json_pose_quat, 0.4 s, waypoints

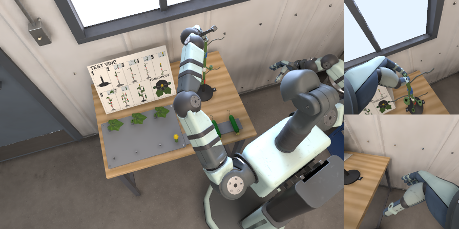R 392 -388 905, 20 62 -76, 82 -53 -22, 81, tips 13 -10 103, 18 89 104, 3 90 105, -11 90 102. L 606 -102 1171, -17 -53 -83, -97 24 5, 0, tips 13 -31 105, 15 -47 105, 6 -37 55, -8 -30 54. Base. Camera -42 439 2091, 41 -21 -89, -56 -82 -7
{"right": {"position": [0.392, -0.388, 0.905], "rotation": [0.249, -0.841, -0.415, -0.243], "gripper": 0.081, "thumb": [0.013, -0.010, 0.103], "index": [0.018, 0.089, 0.104], "middle": [0.003, 0.090, 0.105], "ring": [-0.011, 0.090, 0.102]}, "left": {"position": [0.606, -0.102, 1.171], "rotation": [0.243, 0.595, -0.749, 0.161], "gripper": 0.000, "thumb": [0.013, -0.031, 0.105], "index": [0.015, -0.047, 0.105], "middle": [0.006, -0.037, 0.055], "ring": [-0.008, -0.030, 0.054]}, "base": [0.000, 0.000, 0.000]}

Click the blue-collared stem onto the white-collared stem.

{"left": {"position": [0.607, -0.103, 1.173], "rotation": [0.242, 0.596, -0.749, 0.160], "thumb": [0.013, -0.031, 0.104], "index": [0.014, -0.047, 0.105], "middle": [0.006, -0.037, 0.056], "ring": [-0.008, -0.028, 0.055]}}
